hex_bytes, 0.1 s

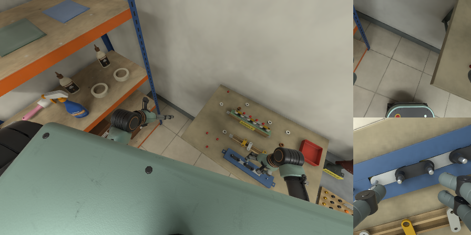R 426 757 98, -2 100 1, -62 -2 79, 60, tips 0 -39 146, 12 38 146, -12 38 146. L -97 592 323, 34 78 52, 93 -20 -30, 126, tips 0 75 145, 12 -74 147, -12 -74 147. Base. Camera 1687, 0 89 46, 100 0 0

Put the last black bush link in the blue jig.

79E7B17DA8007FB8ED82E800800800800800800800800800800800800800800800000800800800800800800800800800800800800
